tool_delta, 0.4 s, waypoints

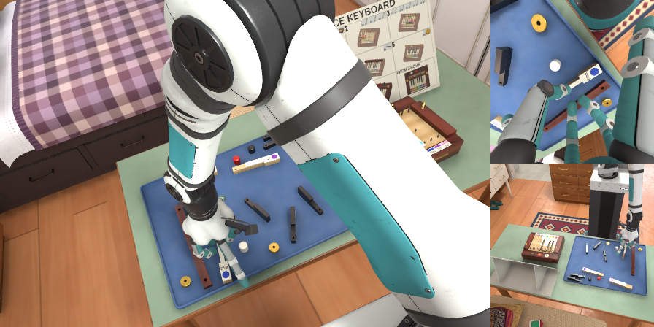R -163 752 392, 1 100 1, -97 1 -25, 19, tips 0 -17 146, 113 -37 129, 11 14 147, -10 14 146, -110 -35 132. Base. Camera 826, -10 77 63, 99 13 0

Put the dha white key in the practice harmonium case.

R500504553499500500499t500499501i500500500m500500500r500500500l497499497 B500500500
